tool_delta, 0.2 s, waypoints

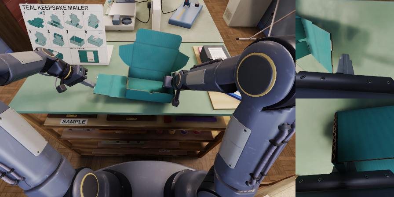R 110 552 480, -15 79 60, -98 -19 1, 9. L -267 527 456, 50 84 20, -86 51 1, 0. Base. Head 0 54. Camera 577, 0 81 58, 100 0 0

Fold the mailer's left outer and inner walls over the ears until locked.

R500500501498498500491 L504489521500500500500
